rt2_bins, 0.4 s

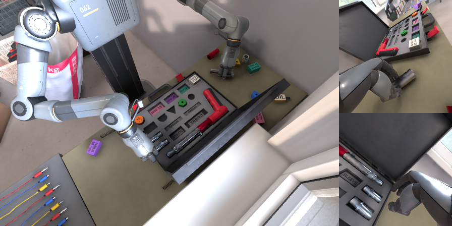R 568 -181 80, 0 -1 -100, 100 3 0, 28, tips 17 25 124, 26 69 124, 6 69 125, -13 40 67. L 463 348 20, 0 0 -100, -57 82 0, 22, tips 16 -27 124, 25 -66 124, 6 -66 125, -13 -41 58. Base. Camera 793 -199 758, -39 24 -89, 63 77 -7

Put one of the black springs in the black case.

0 159 46 128 128 128 130 181 128 128 128 128 128 128 128 128 128 128 128 128 128 128 128 128 128 128 236 128 128 128 128 128 128 128 128 128 128 128 128 128 128 128
